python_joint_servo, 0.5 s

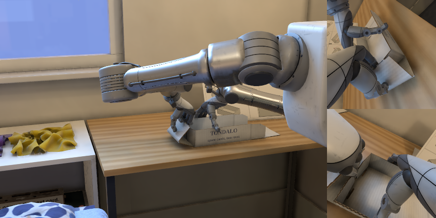R joints 49 7 -52 87 20 -80 72, 658 125 809, -10 25 -96, 99 4 -9, 104, tips 6 -39 115, 26 136 118, 7 135 119, -11 139 112. L joints 53 62 -64 108 74 -47 -33, 652 233 818, 30 15 -94, -14 98 12, 6, tips 16 -31 131, 19 -59 129, 7 -47 74, -11 -44 66. Torso joints 676. Base. Camera -709 713 1305, 92 -28 -27, -29 -96 -1
right.servo_j([0.854, 0.122, -0.914, 1.512, 0.353, -1.399, 1.248])
right.gripper.move(0.104)
right.move_thumb(0.006, -0.039, 0.115)
right.move_index(0.026, 0.136, 0.118)
right.move_middle(0.007, 0.135, 0.119)
right.move_ring(-0.011, 0.139, 0.112)
left.servo_j([0.917, 1.085, -1.116, 1.893, 1.296, -0.816, -0.577])
left.gripper.move(0.006)
left.move_thumb(0.016, -0.031, 0.131)
left.move_index(0.019, -0.059, 0.129)
left.move_middle(0.007, -0.047, 0.074)
left.move_ring(-0.011, -0.044, 0.066)
torso.move(0.676)
base.move(0.000, 0.000, 0.000)

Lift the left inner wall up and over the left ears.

right.servo_j([0.847, 0.120, -0.921, 1.510, 0.338, -1.387, 1.254])
right.move_thumb(0.005, -0.033, 0.120)
right.move_index(0.026, 0.135, 0.118)
right.move_middle(0.007, 0.134, 0.119)
left.servo_j([0.934, 1.141, -1.047, 1.858, 1.517, -0.834, -0.593])
left.gripper.move(0.007)
left.move_thumb(0.015, -0.030, 0.132)
left.move_index(0.018, -0.063, 0.131)
left.move_middle(0.007, -0.046, 0.075)
